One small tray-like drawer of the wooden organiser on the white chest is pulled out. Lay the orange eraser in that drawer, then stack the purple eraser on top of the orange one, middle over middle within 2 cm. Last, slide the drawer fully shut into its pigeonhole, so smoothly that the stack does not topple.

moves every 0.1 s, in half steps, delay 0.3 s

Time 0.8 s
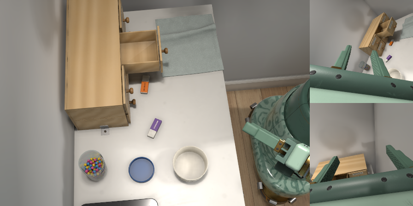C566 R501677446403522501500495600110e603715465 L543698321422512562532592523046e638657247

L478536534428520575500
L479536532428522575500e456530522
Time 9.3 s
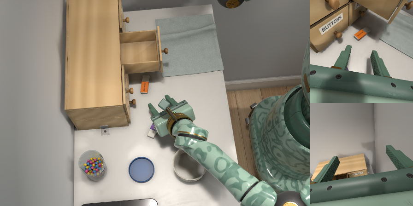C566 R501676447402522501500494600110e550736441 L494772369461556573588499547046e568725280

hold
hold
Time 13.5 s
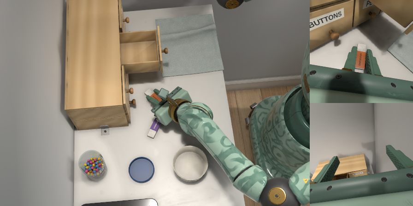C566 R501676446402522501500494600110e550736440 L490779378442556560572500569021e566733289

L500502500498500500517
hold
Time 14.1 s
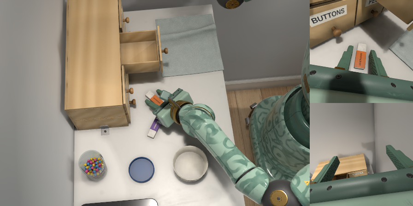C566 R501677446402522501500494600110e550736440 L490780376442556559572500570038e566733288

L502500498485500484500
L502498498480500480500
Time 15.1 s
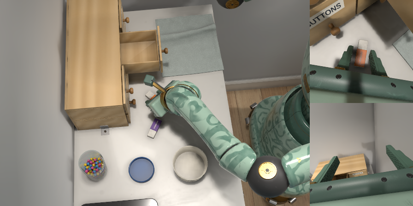C566 R501677447402522501500494600110e550736440 L491781376463585538571500570038e556718298

hold
L502498500500500500478
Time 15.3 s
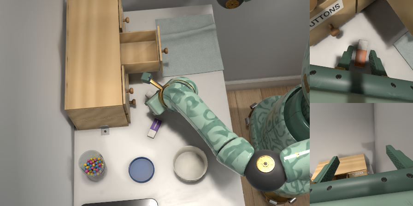C566 R501677447402522501500494600110e550736440 L491781376465587535571500570038e555716301

hold
hold
hold
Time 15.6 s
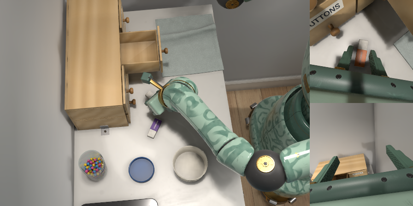C566 R501677446402522501500494600110e550736440 L491781376465587535571500570038e555716301

L502496500500500500493
L507480495500496500504
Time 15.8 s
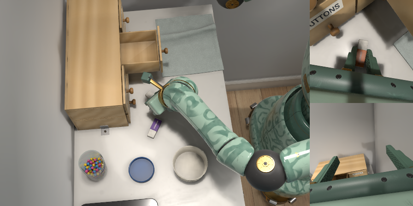C566 R501677447402522501500494600110e550736440 L491781376465587535571500570021e555716301

L511460487500492500500
L516432483500486500500
L516412485500478500500e502440476
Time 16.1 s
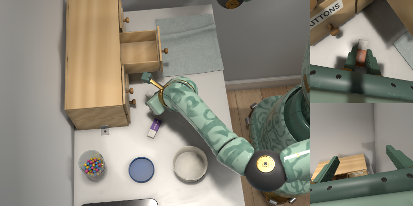C566 R501677447402522501500494600110e550736440 L491780376465587535571500570021e555716301

L507402495500472500500e499432494
L498400504500470500500
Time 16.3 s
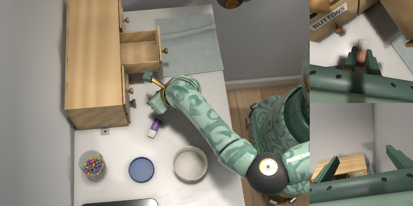C566 R501677446402522501500494600110e550736440 L493774374464587534568500573021e555714299

L486398517500468500500
L477402526500466500500
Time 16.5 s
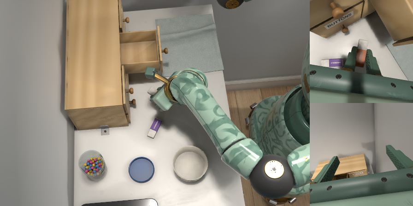C566 R501676446402522501500494600110e550736441 L494764372460587530561500579021e555707296

L468410537500466500500
L465418547500468500500
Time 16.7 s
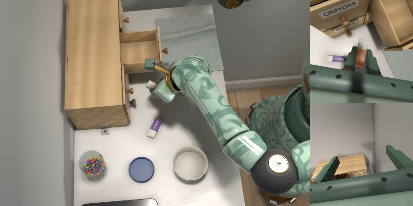C566 R501677447402522501500494600110e550736441 L493753373457587525551500586021e555700297

L466434563500470502500
L468454577500470502500
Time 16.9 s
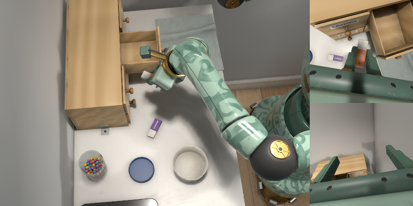C566 R501677446402522501500494600110e550736441 L490743376454587519539500592021e554694302

L474486578500476502500
L483510573500482502500
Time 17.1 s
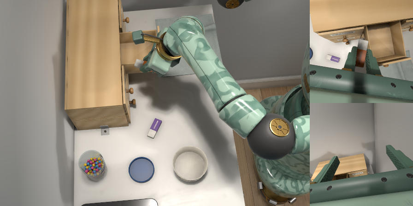C566 R501677446402522501500494600110e550736441 L485734382453587514528500596021e552688311

L491520551502490502500
L495516532502496504500
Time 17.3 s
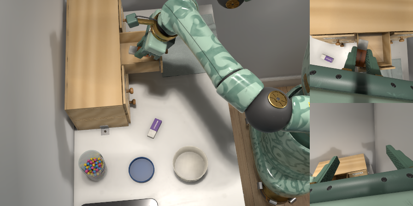C566 R501677447402522501500494600110e550736441 L482731391452587508517500598021e552685325

L499510514
L502504504500500500500
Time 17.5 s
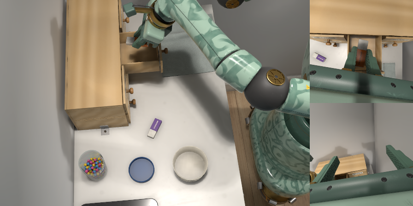C566 R501677447402522501500494600110e550736441 L481733399451587506512500599021e553686337

hold
hold
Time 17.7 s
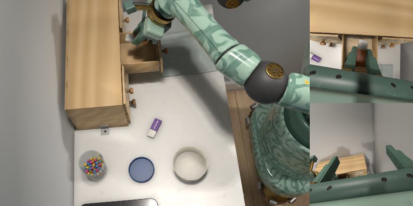C566 R501677446402522501500494600110e550736441 L480734401450586505510500599021e554688341

L500520500
L500542500
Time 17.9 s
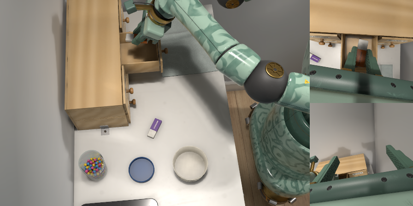C566 R501677447402522501500494600110e550736441 L480734401450587505510500599021e554688342

L498560500
L498570500
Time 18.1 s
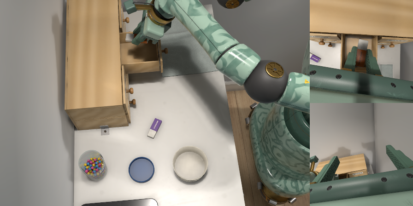C566 R501676447402522501500494600110e550736441 L480735401450587505510500599021e554688342

L500568500
L502556500
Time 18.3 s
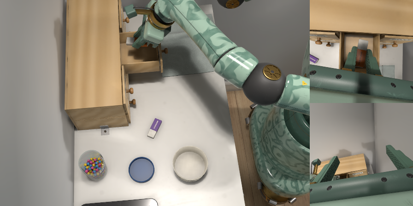C566 R501677447402522501500494600110e550736441 L480741401450587505510500599021e553691342

L502538500
L502524498
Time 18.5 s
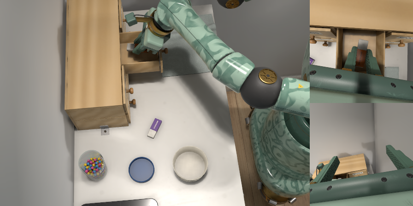C566 R501677447402522501500494600110e550736441 L480749401450587505510500599021e553695342

L500516498
L500510500
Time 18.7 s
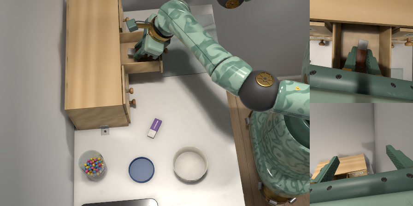C566 R501677447402522501500494600110e550736441 L480755401450587505510500599021e553699342

L502504500
hold
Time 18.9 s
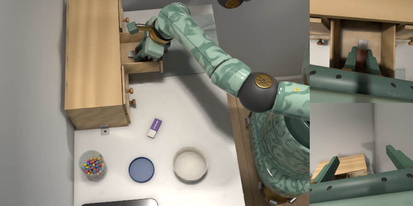C566 R501676447402522501500494600110e550736441 L480757401450587506511500599021e553701342

hold
L500500500500500500500
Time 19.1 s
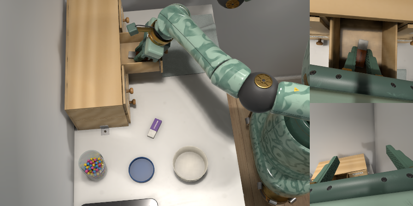C566 R501676446402522501500494600110e550736441 L480758401451587505511500599021e553701342

hold
hold
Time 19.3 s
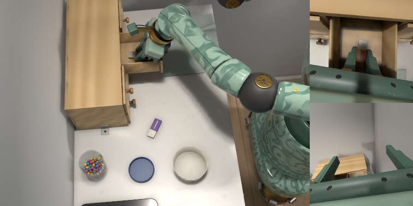C566 R501677447402522501500494600110e550736441 L480758401451587505511500599021e553701342

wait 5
L500498500500500500525
hold
hold
L502500500
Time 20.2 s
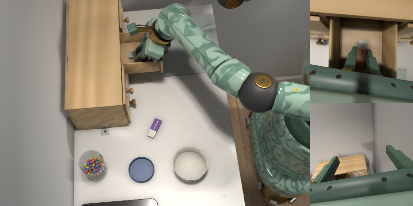C566 R501676447402522501500494600110e550736441 L480758401451587505511500599021e553701342

hold
L502488498500498502500
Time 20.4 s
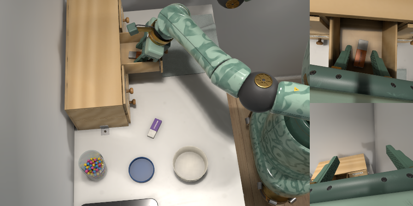C566 R501677447402522501500494600110e550736441 L480758401451587505511500599046e553701342

L502470498500496502500
L509446491500488502500
L518424480500478504500
